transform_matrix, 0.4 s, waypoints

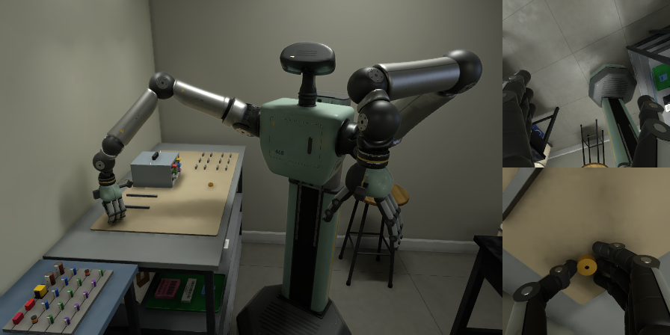R 492 -593 28, 0 0 -100, 13 99 0, 21, tips 0 -19 145, 23 17 146, 0 19 147, -23 16 146. L 495 341 330, 0 0 -100, 0 -100 0, 126, tips 0 76 145, 23 -74 147, 0 -74 147, -23 -74 147. Base. Camera 1139 472 718, -77 -50 -39, -55 83 2
right matrix: -0.991 0.134 0.000 0.492 0.134 0.991 0.001 -0.593 0.000 0.001 -1.000 0.028; gripper: 0.021; thumb: 0.000 -0.019 0.145; index: 0.023 0.017 0.146; middle: 0.000 0.019 0.147; ring: -0.023 0.016 0.146
left matrix: 1.000 0.000 -0.002 0.495 0.000 -1.000 0.000 0.341 -0.002 0.000 -1.000 0.330; gripper: 0.126; thumb: 0.000 0.076 0.145; index: 0.023 -0.074 0.147; middle: 0.000 -0.074 0.147; ring: -0.023 -0.074 0.147
base: 0.000 0.000 0.000

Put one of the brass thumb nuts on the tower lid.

right matrix: -0.997 0.074 0.000 0.482 0.074 0.997 -0.002 -0.597 0.000 -0.002 -1.000 0.051; gripper: 0.005; thumb: 0.000 -0.009 0.141; index: 0.023 0.014 0.145; middle: 0.000 0.009 0.144; ring: -0.023 0.013 0.145
